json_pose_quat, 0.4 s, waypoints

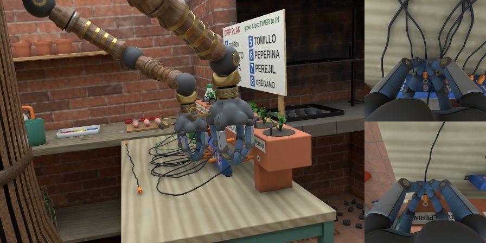R 680 -411 128, 4 0 -100, 71 70 3, 2, tips 0 -10 176, 8 0 176, 1 11 176, -10 -2 175. L 628 -86 46, 5 0 -100, -73 69 -4, 3, tips 0 12 178, 9 1 177, 1 -11 177, -11 2 177. Base. Camera 402 -1271 434, 15 97 -20, 98 -17 -9
{"right": {"position": [0.680, -0.411, 0.128], "rotation": [0.020, 0.388, 0.921, 0.008], "gripper": 0.002, "thumb": [0.000, -0.010, 0.176], "index": [0.008, 0.000, 0.176], "middle": [0.001, 0.011, 0.176], "ring": [-0.010, -0.002, 0.175]}, "left": {"position": [0.628, -0.086, 0.046], "rotation": [0.024, -0.397, 0.918, -0.010], "gripper": 0.003, "thumb": [0.000, 0.012, 0.178], "index": [0.009, 0.001, 0.177], "middle": [0.001, -0.011, 0.177], "ring": [-0.011, 0.002, 0.177]}, "base": [0.000, 0.000, 0.000]}

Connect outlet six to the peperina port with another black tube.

{"right": {"position": [0.694, -0.410, 0.121], "rotation": [0.023, 0.400, 0.916, 0.008], "gripper": 0.000, "thumb": [0.000, -0.002, 0.171], "index": [-0.006, 0.000, 0.167], "middle": [0.000, -0.004, 0.168], "ring": [0.003, 0.000, 0.167]}, "left": {"position": [0.641, -0.084, 0.043], "rotation": [0.023, -0.390, 0.921, -0.009], "gripper": 0.000, "thumb": [0.000, 0.001, 0.171], "index": [-0.006, 0.000, 0.167], "middle": [0.000, 0.005, 0.168], "ring": [0.004, 0.000, 0.168]}}
